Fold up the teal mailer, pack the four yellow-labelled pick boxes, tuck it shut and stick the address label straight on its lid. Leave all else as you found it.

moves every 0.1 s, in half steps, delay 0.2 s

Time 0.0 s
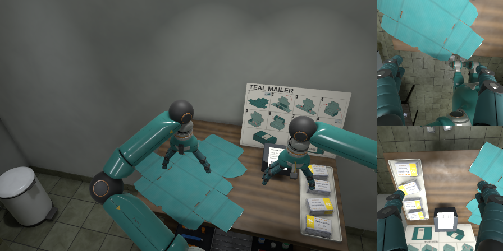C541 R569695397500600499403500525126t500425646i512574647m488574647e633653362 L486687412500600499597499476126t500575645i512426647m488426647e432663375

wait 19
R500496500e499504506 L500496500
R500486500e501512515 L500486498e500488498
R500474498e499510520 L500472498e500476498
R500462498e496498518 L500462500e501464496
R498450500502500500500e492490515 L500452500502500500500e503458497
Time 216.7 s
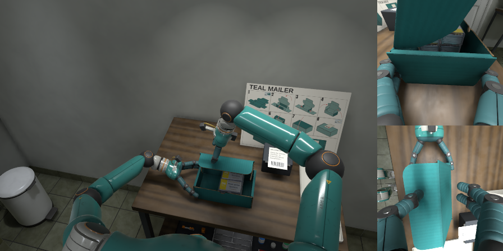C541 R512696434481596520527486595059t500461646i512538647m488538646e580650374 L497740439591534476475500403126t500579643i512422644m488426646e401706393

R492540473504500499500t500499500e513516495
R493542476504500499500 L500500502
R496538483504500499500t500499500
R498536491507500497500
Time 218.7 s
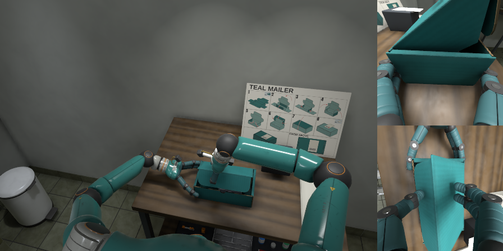C541 R511714428485592536525469592052t500463645i512532646m488532646e586659371 L497740439591534477476500403126t500578644i512422644m488425646e401706393

R502504509502500499500
R503502507502500499500
hold
R501502504502500499500
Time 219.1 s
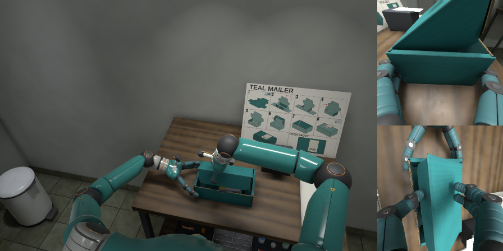C541 R511715430484592537524467591052t500463645i512532646m488532646e586659371 L497740439591534477476500403126t500578644i512421644m488425646e401706393

R501502504
R501504502502500499500
R501512496511500496500
R498522489518500494500 Lt500494503i500503502m500511504
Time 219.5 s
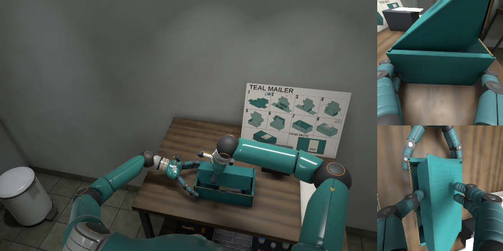C541 R511715430485591538524466591052t500463645i512532646m488532646e585659371 L497740439591534477476500403126t500578644i512421644m488425646e401706393

R497524487510500492500t500502500i500501500m500501500 Lt500498501i500501501m500504502
R497520487496502491500t500501500i500503500m500503500 L499500498t500501500i500500499m500499500
R496516489482506488500t500499501i500504501 L499500496t500502499i500499499m500498499
R496512491473508483500m500503501 Lt500503498i500498498m500498498
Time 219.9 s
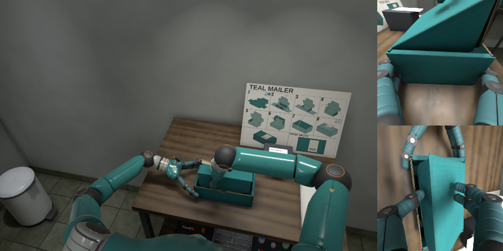C541 R510719427490590543522460589052t500464645i512532646m488533646e585661372 L497740439591534477476500403126t500579644i512420643m488423645e401706393

R496508491469508483500m500502500e445480524 L499500498i500497498m500498498
R495508487471508483500 L499500498t500502498
R498510489480506489500 L500502498i500500501
Rm500497500 Li500502501m500498499
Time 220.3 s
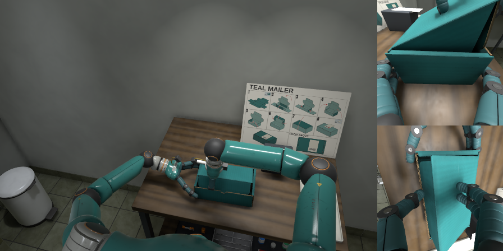C541 R510720425501596527523474594058t500463646i512537647m488538647e577658375 L496740438591534477475500403126t500581642i512418642m488421644e401705393

hold
Rm500497500
Ri500497500
R499502498496500501500
R499504496487498503500
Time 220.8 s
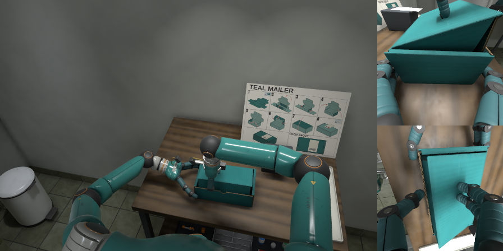C541 R510722424505598521524479595057t500463646i512537647m488537646e573658377 L496740438591534477475500403126t500582641i512419642m488419643e401706392

R500508492476498507500m500497500
R502510492470498507500m500497500
R502514492470498507500i500497499 Lt500500501
R501516496474498506500i500497499m500497500
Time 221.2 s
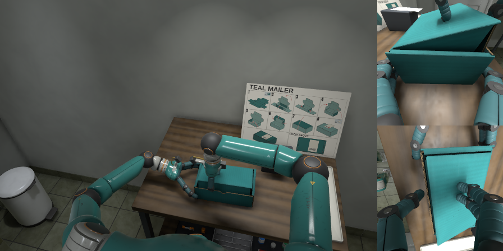C541 R510722423503599512524487596057t500463646i512537647m488537647e572659377 L496740438591534477475500403126t500582641i512419642m488419643e401706392

R500518498478500505500
R500518498487500503500i500500501
R499518498493500503500i500501501
Rm500499501
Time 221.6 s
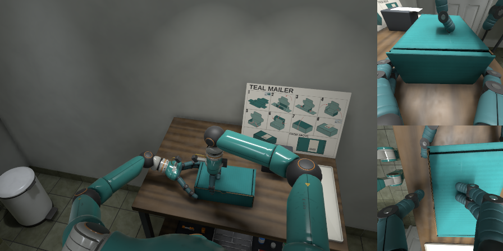C541 R510725421498600492523509597055t500463646i512534646m488535646e569663378 L496740438591534477475500403126t500582642i512419642m488419643e401705392

Ri500502501
Rm500500501
Ri500503501
R500510498t500505500i500497501m500496501 L495498503
